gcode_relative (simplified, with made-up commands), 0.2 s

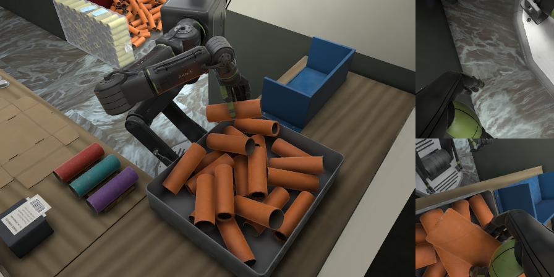R 237 -351 1024, 31 -35 -88, 0 93 -37, 49, tips 15 15 124, 21 78 125, 4 79 125, -12 80 122, -28 79 109. L 36 343 355, -68 15 -72, -74 -9 67, 96, tips 15 12 123, 21 -106 124, 4 -106 125, -13 -107 122, -28 -104 102. Base. Camera 360 -1117 1685, -19 68 -71, 97 26 -1

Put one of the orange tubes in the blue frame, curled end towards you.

T1 G91 G1 X26.7 Y48.5 Z2.4 A-0.9 B2.5 C-5.3 S33.5
